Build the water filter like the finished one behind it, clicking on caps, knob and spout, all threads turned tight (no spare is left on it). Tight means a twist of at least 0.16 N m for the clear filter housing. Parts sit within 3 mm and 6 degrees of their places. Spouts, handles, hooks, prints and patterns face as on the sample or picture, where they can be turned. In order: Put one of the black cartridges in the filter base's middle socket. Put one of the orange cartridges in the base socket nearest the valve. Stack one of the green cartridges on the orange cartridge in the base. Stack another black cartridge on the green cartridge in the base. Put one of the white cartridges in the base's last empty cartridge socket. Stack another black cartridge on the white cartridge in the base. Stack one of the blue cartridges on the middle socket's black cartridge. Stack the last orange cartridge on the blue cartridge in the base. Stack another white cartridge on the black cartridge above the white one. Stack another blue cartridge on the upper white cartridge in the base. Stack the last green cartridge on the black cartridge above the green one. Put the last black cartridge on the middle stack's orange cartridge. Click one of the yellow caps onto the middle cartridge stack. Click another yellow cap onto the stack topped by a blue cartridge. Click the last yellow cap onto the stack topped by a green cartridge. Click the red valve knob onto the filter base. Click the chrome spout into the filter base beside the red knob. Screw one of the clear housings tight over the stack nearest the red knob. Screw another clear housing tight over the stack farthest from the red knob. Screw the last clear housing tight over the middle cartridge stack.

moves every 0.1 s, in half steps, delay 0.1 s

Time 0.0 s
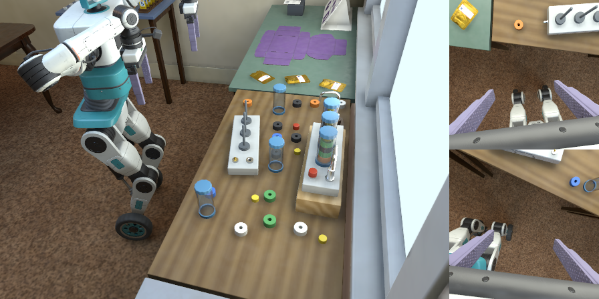C542 R418661513500600500497500400128e364610464 L459658601500600500498500400128e432602671

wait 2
R501500498500502500500
R499500497503504499500
R500500496503504499500
R499502493503506499500e490508497
R500502491504508500500e486508497
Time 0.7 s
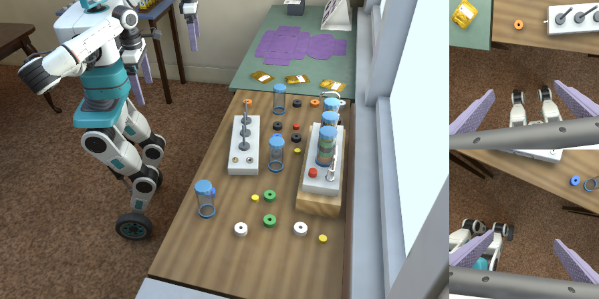C542 R418661513501600501495502400128e363612464 L459658601500600500498500400128e432602671

R500502491505510498500e485516494
R500502491507512499500e488520493
R501504494507512499500e490524493
R501506494510512499500e489528494
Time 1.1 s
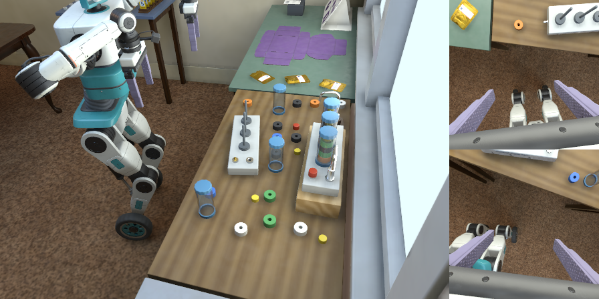C542 R418661511501600506488506401128e360615463 L459657601500600500498500400128e432602671

R503506495510512499500
R504506497510512499500e496530495
R504508500511512501500e498532495
R508508502512512502500e503534495
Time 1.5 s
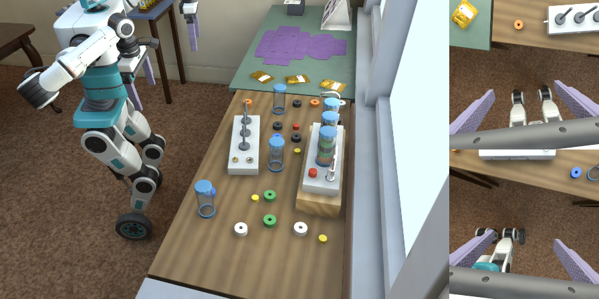C542 R419663510503599513479514403128e359622461 L459658601500600500498500400128e432602671

R511510506512510502500e509534496
R510510510511506501500e514532496
R512508516511504501500e519534499
R515506519510504503500e528534499 Le498498499
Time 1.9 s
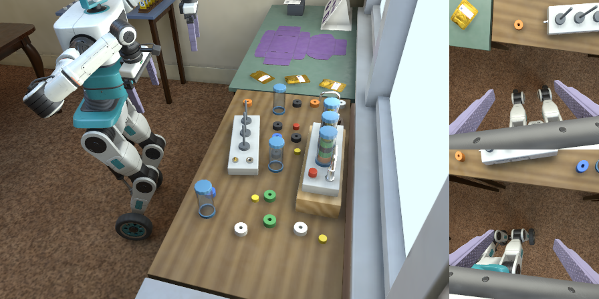C542 R421665511503597522472522407128e361630460 L459658601500600500498500400128e432602671

R516506520508502502500
R520504527506500501500e542526502
R519502528504498502500e546522504
R520500527503498504500e545510506 Le500500500
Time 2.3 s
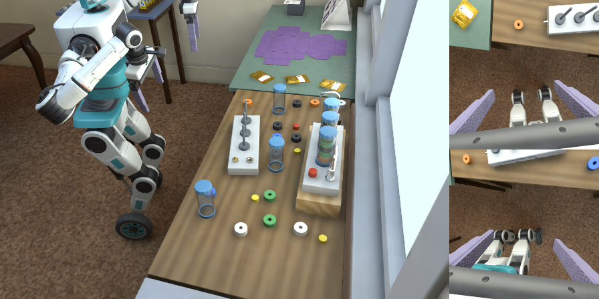C542 R425666516502596528470528409128e368637461 L459657601500600500498500400128e432602671

R520498527500498504500e545502506
R519496524496496503500e545496509
R517494523495496502500e543490509 Le500496500
R516494520493498501500e540484510 Le498500499
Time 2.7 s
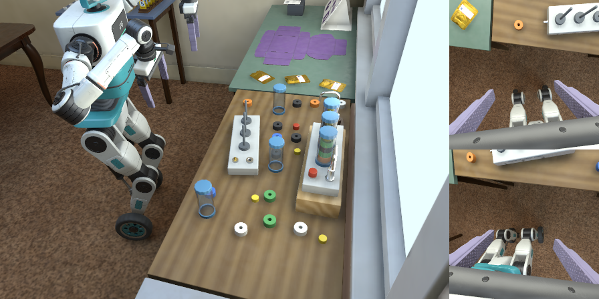C542 R429665522499596528471526408128e378638463 L459657601500600500498500400128e432601671

R516492517491498500500e540482510
R515490515488498501500e536476513 Le501504498
R514490512488498501500e532472513
R513488509488498498500e526470512
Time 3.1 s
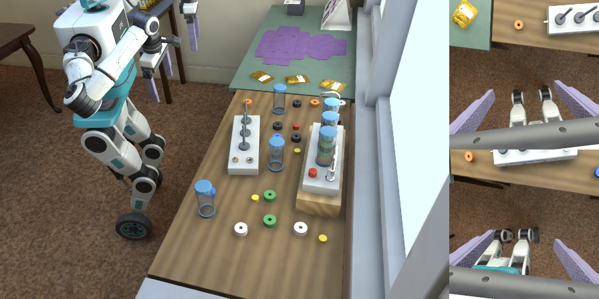C542 R432664526497598520473519406128e387633465 L459657601500600500498500400128e432602671

R512488507488500498500e523468512
R510488503487500500500e519470510
R509488500487500500500e518474509
R510490499489502499500e513476509
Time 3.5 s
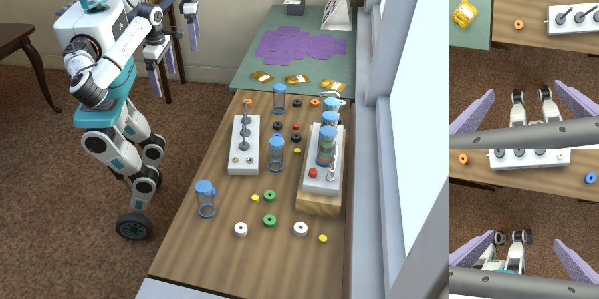C542 R435661527498599510474510404128e392627468 L459658602500600500498500400128e432602671

R507492499490502497500e507474508
R505492498492502498500e505478507
R504492497494502499500e504486505
R504494497496500500500e504488505
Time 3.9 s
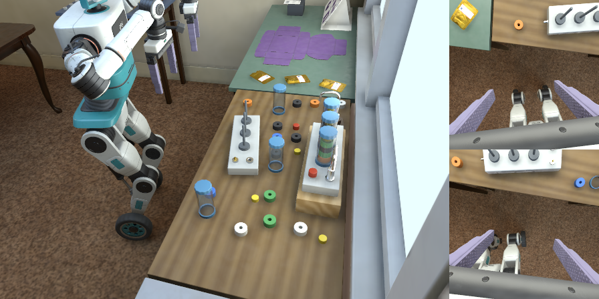C542 R437659527499600503472502404128e395621470 L459658602500600500498500400128e432602671

R503498499496500498500
hold
R500500500500500500500
hold
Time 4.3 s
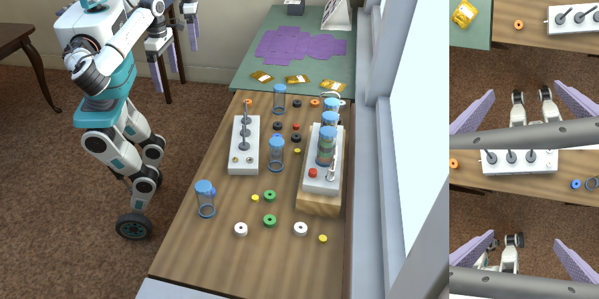C542 R437658526500600500472500404128e395620471 L459658601500600500498500400128e432602671

hold
hold
B500500494
B500500482
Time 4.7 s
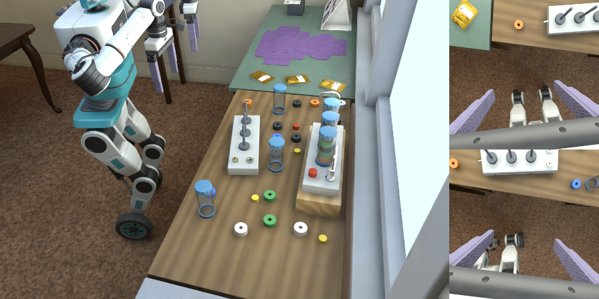C542 R437658526500600500472500404128e395620471 L459658601500600500498500400128e432602671

R498500499 B500500466
L499500497 B500500451
R497500496 B500500440
L499500497 B500500434
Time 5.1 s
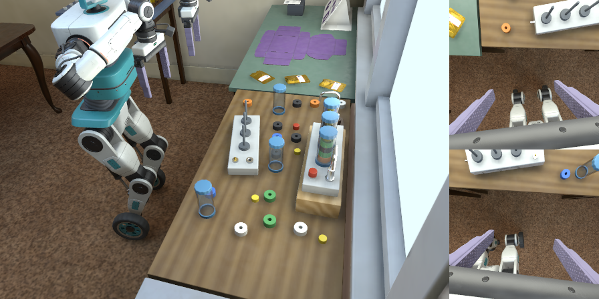C542 R428658516500600500461500408128e383620467 L458658588500600500486500401128e438602662

B500500432
B500500434
B500500440
B500500451
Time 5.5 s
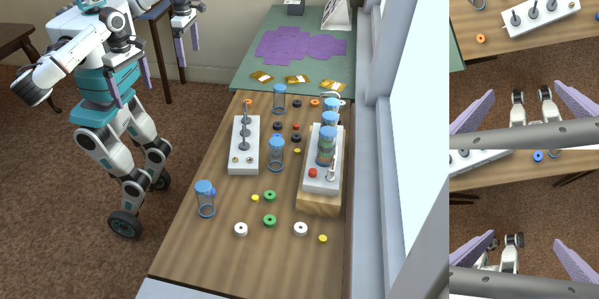C542 R409658502500600500443500418128e355620462 L454658566500600500466500406128e449602642

B500500464
R502500501 B500500480
R504500502 L501500503 B502500494
B509500501
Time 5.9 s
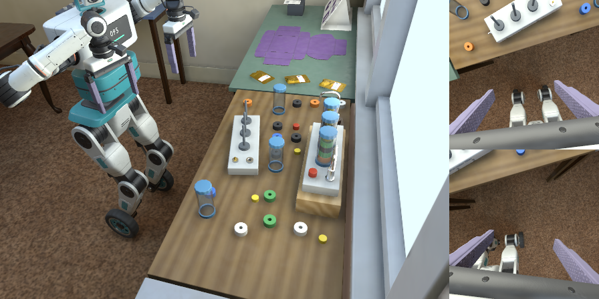C542 R400658496500600500435500424128e339620463 L450658556500600500457500410128e454602630

B519500501
B530500500
L504502497 B540500500
B549500500
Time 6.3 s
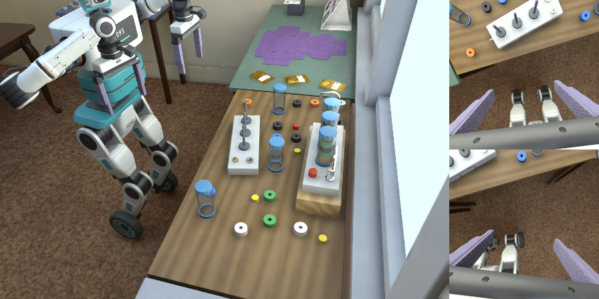C542 R409658493500600500436500424128e346620459 L459657553500600500458500409128e461602628

B555500500
B560500500
B564500500
B566500499
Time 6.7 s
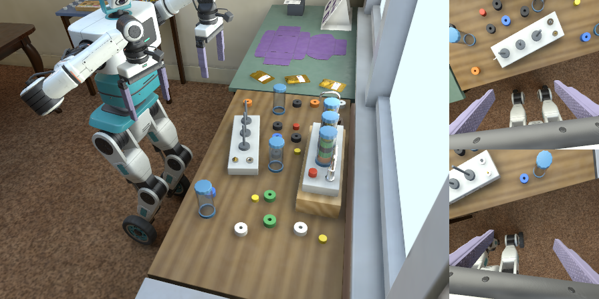C542 R432658482500600500436500423128e368620449 L482657542500600500458500409128e482602618

B566500499
B564500500
B560500500
B554500500
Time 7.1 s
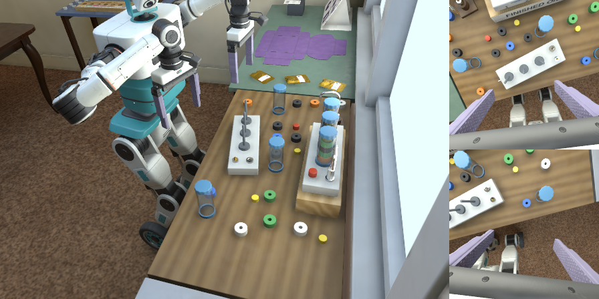C542 R458658470500600500436500424128e394620437 L508658529500600500458500409128e508602605

B548500500
B540500500
B530500500
B520500500
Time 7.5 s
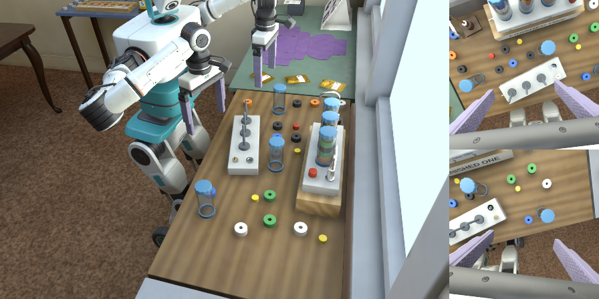C542 R476658461500600500435500424128e414620428 L527658521500600500457500409128e528602596

B509500500
B506500496
B512500490
B517500486
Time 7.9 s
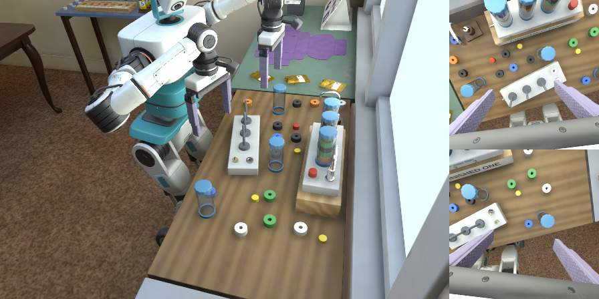C542 R479658459500600500435500424128e419620425 L530657518500600500457500410128e534602593

B513500490
hold
hold
hold
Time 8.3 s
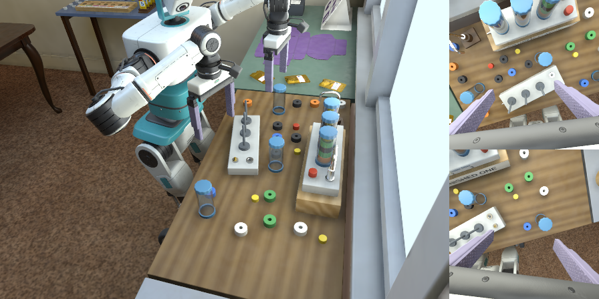C542 R481658455500600500433500426128e419620423 L533658514500600500455500411128e539602588

hold
hold
hold
R503506506500502500500 L501500510
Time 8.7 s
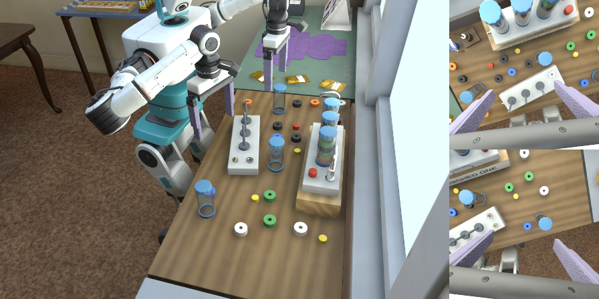C542 R481658456500600500433500426128e419620423 L533658514500600500455500411128e539602588

R509516516498504499500 L506500519
R520532531498508499500 L512498536
R529544543499514497460 L518496555
R538556557497516496460 L522496573
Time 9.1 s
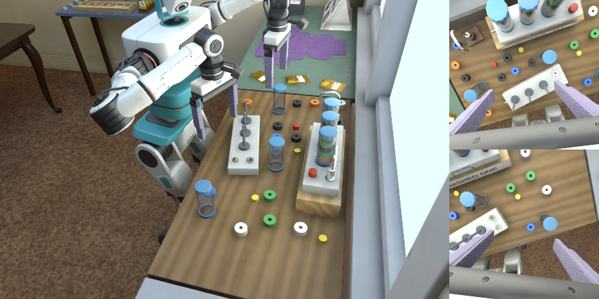C542 R484663460501600499430500429128e422620424 L535657520500600500455500411128e540602592

R542566566496518495460 L526496587
R543570568496520495500 L528496592
R544568567497520496460e574504519 L527496589e500506584
R544568567497520496460 L523498576
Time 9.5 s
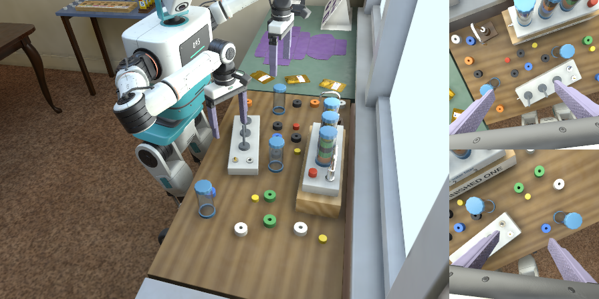C542 R493678475503600495420500440094e435622425 L541656539500600499455500411128e543605610

R544568567497520496500 L519502562
R545570565497520496500 L514506542
R551568562496520495500 L508508523
R557568554495520497500 L501506510
